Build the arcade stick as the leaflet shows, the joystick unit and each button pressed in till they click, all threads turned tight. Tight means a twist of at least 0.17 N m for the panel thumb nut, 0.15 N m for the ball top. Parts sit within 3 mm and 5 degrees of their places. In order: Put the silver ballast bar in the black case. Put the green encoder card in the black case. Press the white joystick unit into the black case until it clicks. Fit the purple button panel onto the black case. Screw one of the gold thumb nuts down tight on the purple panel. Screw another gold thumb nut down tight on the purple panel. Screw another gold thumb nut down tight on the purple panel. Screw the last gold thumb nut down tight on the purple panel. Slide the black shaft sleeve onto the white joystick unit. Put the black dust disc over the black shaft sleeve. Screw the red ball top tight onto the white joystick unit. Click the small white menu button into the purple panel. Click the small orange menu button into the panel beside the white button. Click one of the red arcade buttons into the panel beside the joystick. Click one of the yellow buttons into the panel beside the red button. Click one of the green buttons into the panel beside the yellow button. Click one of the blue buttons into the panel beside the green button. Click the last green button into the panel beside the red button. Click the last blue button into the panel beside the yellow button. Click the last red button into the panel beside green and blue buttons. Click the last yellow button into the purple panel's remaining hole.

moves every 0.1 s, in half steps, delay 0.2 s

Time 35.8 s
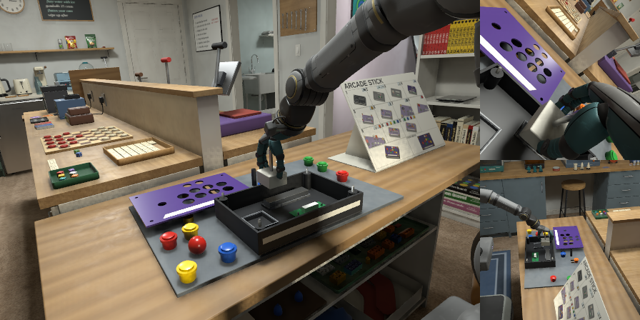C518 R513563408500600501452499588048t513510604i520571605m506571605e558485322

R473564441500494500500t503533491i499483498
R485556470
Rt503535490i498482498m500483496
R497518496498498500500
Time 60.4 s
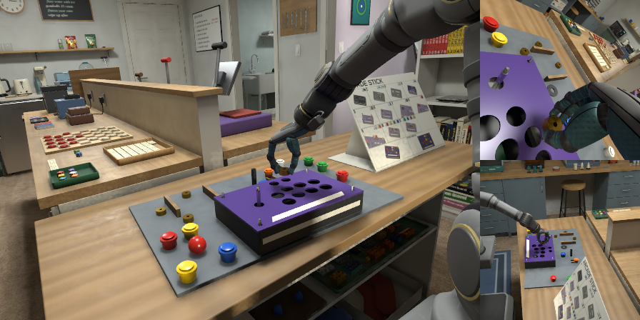C518 R525562414501600500414501550018t513523604i520554605m505554605e562488331

R635486473498416502500
R628494474498418500500
R606508478498428500500
R574528484498440500500
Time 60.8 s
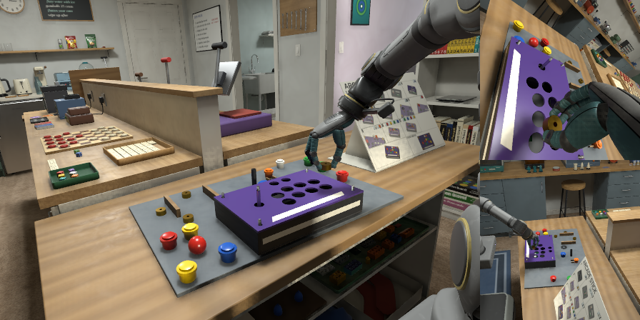C518 R547558409500600500400500508018t513523604i520554605m505554605e570490334

R543536491498458500500
hold
hold
R502508500500496498500
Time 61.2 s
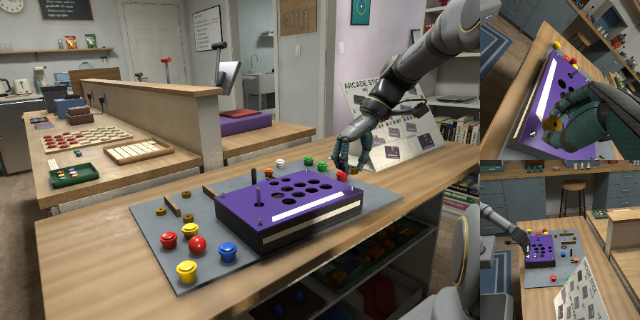C518 R559562407499600500403499476018t513523604i520554605m505554605e576496341

R500504500
hold
hold
R498512502
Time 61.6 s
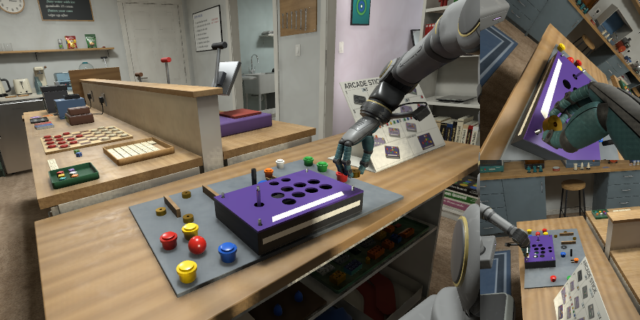C518 R559563406500600500403500474018t513523604i520554605m505554605e576496342

R498522502
R498532502
R500534500
R500532500
R500526500
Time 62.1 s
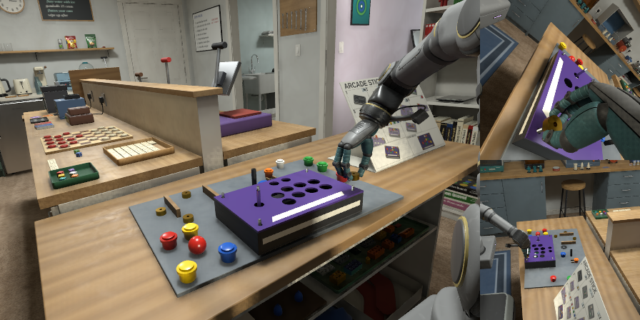C518 R559565407500600500403500474018t513523604i520554605m505554605e576497343

R500518500
hold
hold
hold
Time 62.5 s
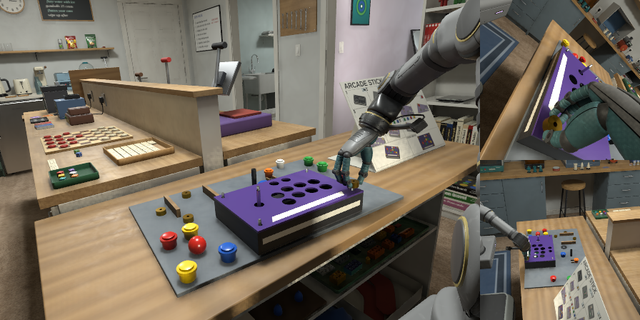C518 R559569407500600499403500474018t513523604i520554605m505554605e577498344

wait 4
R498502500
hold
hold
R500506500502500500500
R500510500502502500500
R500510500502510500500
R500508500500522500500
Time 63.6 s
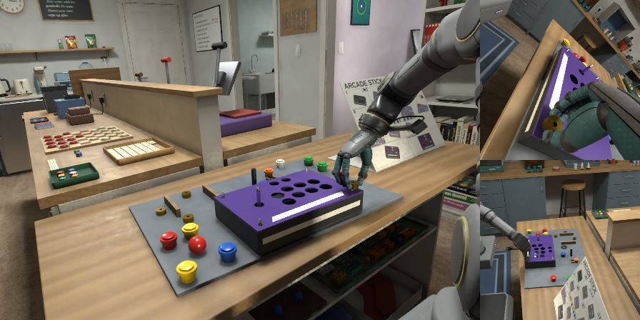C518 R559570407500600500403500474018t513523604i520554605m505554605e577497344

R498504500500546500500
R498504502500572500500
R498504502500602500500
R498504502500626502500
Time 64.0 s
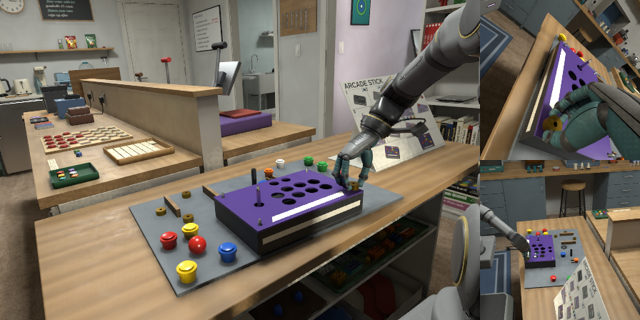C518 R559570407500600500401500484018t513523604i521553605m505554605e577496342

R500504500500640502500
R500504500500644502500
R500504500500634500500
R500504500502622500500
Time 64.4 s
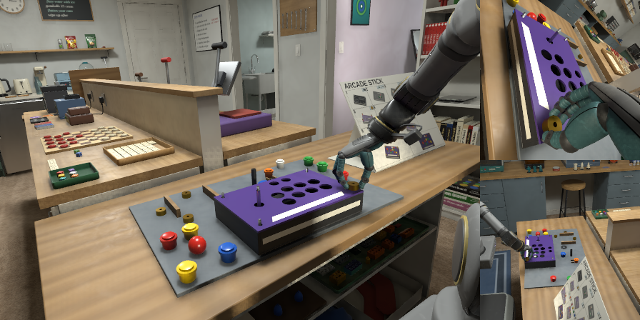C518 R559570407500600500414500552018t513523605i521553605m505554605e569487327

R500504500502606500500
R500504500502594500500
R500504500502582500500
R498504500502572500500
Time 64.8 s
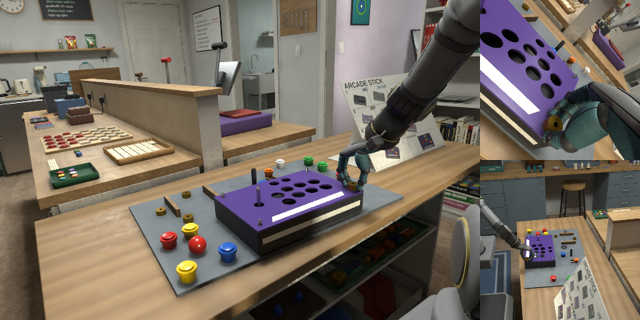C518 R559570407501600500464501593018t512524604i521553605m505554605e562483317

R498504502502564500500
R498504502500562500500
R498504502500566500500
R498504502500570500500
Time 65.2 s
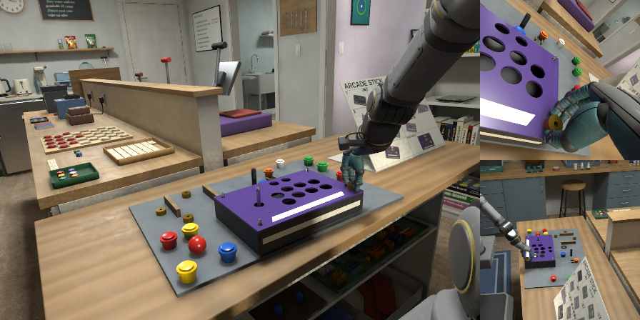C518 R559570406500600500503500600018t512524604i521554605m505555605e560483314

R500504502502584498500
R501504504502598498500
R501504504502616498500
R501504504502632498500i498492498
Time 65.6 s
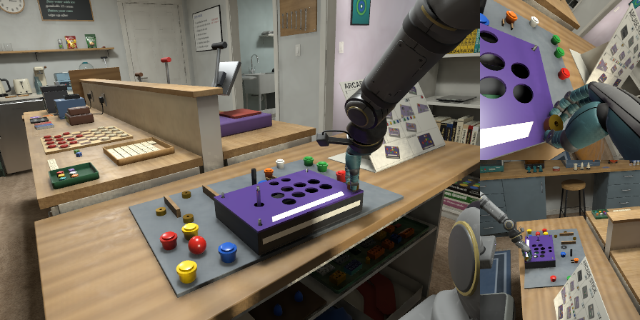C518 R559570406499600499536501593018t512525604i521554605m505555605e560483315

R501502504501642496500
R500504502499648496500
R500504502499650496500
R500504500498650498500e497560610
